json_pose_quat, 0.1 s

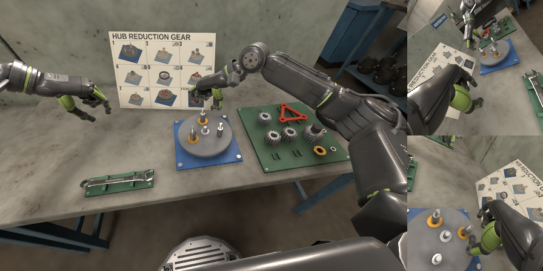R 536 -83 112, -4 15 -99, 56 82 10, 29, tips 16 17 107, 16 78 107, 6 43 72, -10 40 62, -22 40 55. L 481 225 172, 6 -16 -98, -35 92 -18, 17, tips 15 -24 124, 15 -69 125, 6 -44 75, -10 -40 66, -22 -39 60. Base. Head -9 50. Camera 99 -11 487, 63 -10 -77, -16 -99 0
{"right": {"position": [0.536, -0.083, 0.112], "rotation": [0.041, -0.292, -0.953, -0.067], "gripper": 0.029, "thumb": [0.016, 0.017, 0.107], "index": [0.016, 0.078, 0.107], "middle": [0.006, 0.043, 0.072], "ring": [-0.010, 0.040, 0.062], "little": [-0.022, 0.040, 0.055]}, "left": {"position": [0.481, 0.225, 0.172], "rotation": [0.015, -0.178, 0.980, -0.087], "gripper": 0.017, "thumb": [0.015, -0.024, 0.124], "index": [0.015, -0.069, 0.125], "middle": [0.006, -0.044, 0.075], "ring": [-0.010, -0.040, 0.066], "little": [-0.022, -0.039, 0.060]}, "base": [0.000, 0.000, 0.000], "head": [-0.157, 0.874]}

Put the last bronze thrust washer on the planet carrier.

{"right": {"position": [0.520, -0.122, 0.126], "rotation": [0.024, -0.310, -0.949, -0.048], "gripper": 0.030, "thumb": [0.016, 0.016, 0.107], "index": [0.016, 0.079, 0.108], "middle": [0.006, 0.044, 0.074], "ring": [-0.010, 0.039, 0.064], "little": [-0.021, 0.038, 0.058]}, "left": {"rotation": [0.015, -0.178, 0.980, -0.086], "middle": [0.006, -0.044, 0.074], "little": [-0.021, -0.039, 0.059]}}
